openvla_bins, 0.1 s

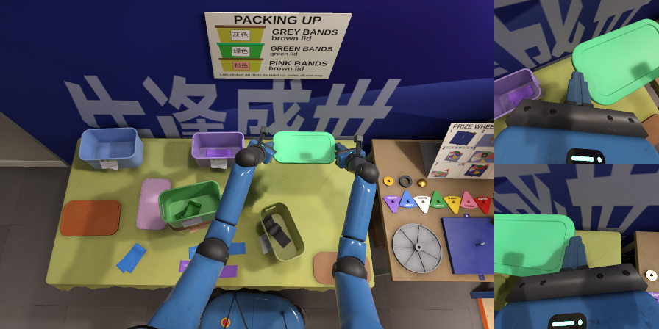R 353 -67 1274, -17 -44 88, 98 -21 8, 0. L 89 -72 1279, 40 -25 88, 81 54 -22, 0. Base. Camera 2247, 0 -38 -93

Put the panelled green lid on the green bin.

128 128 128 128 128 128 1 128 128 128 128 128 128 0 127 130 128
